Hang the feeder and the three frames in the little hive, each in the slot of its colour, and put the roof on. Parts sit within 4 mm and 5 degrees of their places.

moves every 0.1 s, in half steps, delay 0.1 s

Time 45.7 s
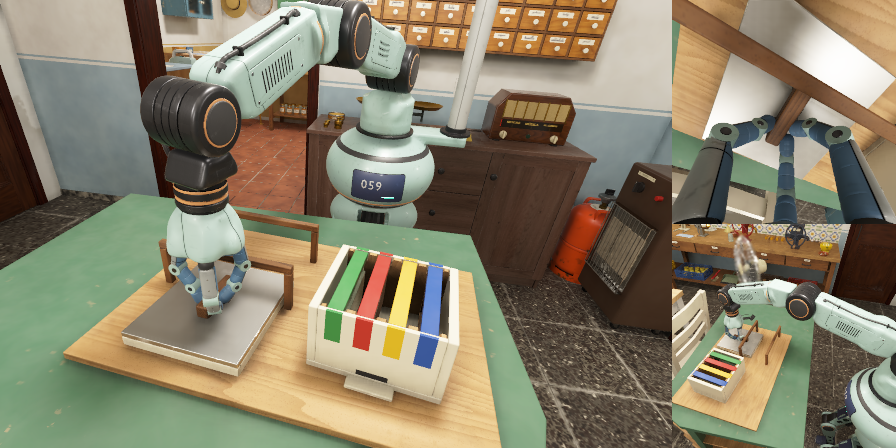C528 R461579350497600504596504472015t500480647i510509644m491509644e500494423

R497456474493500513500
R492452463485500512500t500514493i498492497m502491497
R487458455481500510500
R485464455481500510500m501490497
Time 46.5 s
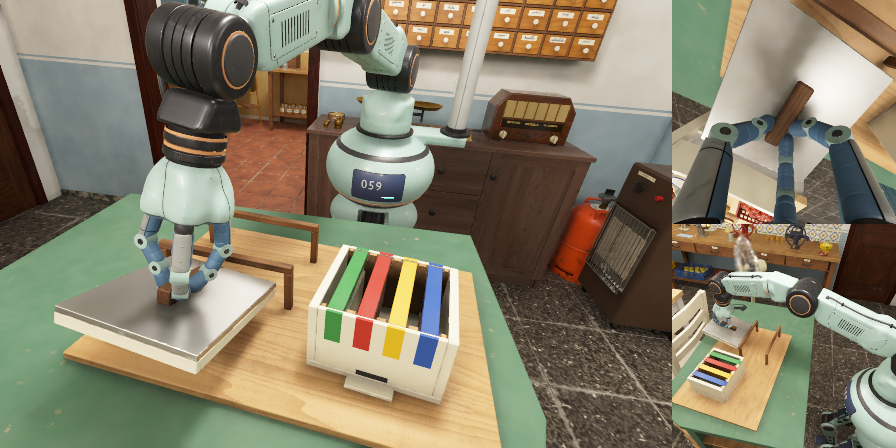C528 R458560336483598487594512470015t500480647i510509644m491509644e504488423

R528412499495526492500
R544422499495540486500
R558444498496552482500
R562470495498558480500
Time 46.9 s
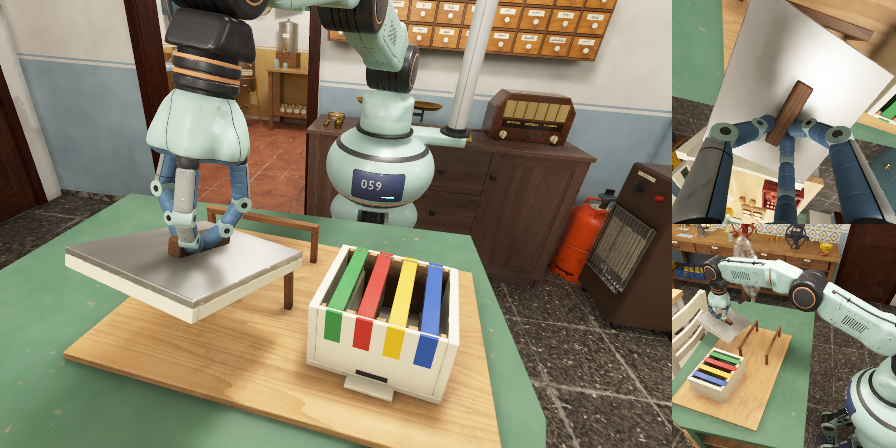C528 R467544335488598487582502443014t500480647i509509643m492509644e507480424

R562488495498558480500
R562500495500558480500
R562504497502560480500
R562508495504558479500
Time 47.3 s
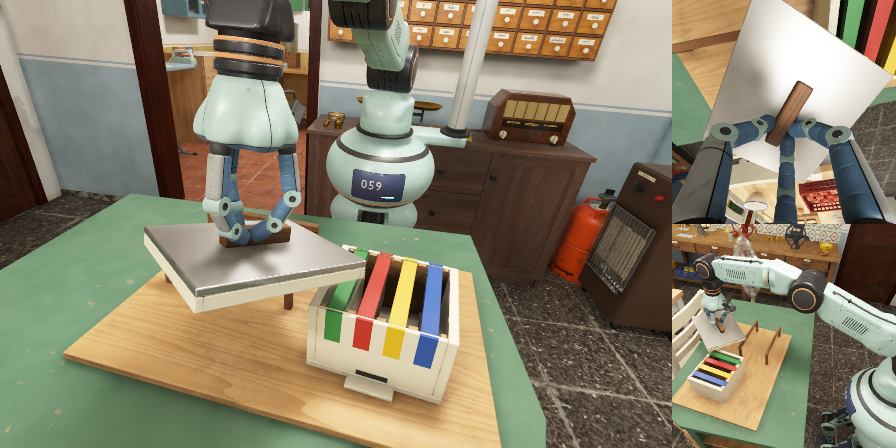C528 R481543334498599490549492413014t500480647i509509643m492509644e511479423

R562510495506558479500m503491496
R562514497506560481500
R562514497506558483500
R560516498508558483500
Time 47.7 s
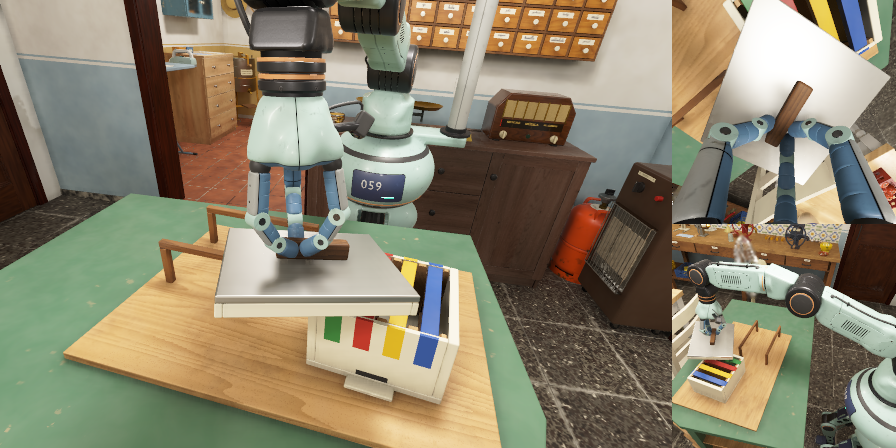C528 R495546333508599493506493400014t500480647i509509643m492509643e515480421

R558520496510556483500
R548518495508546485500i497493498m503491497
R534514498505534489500
R518508500504518496500
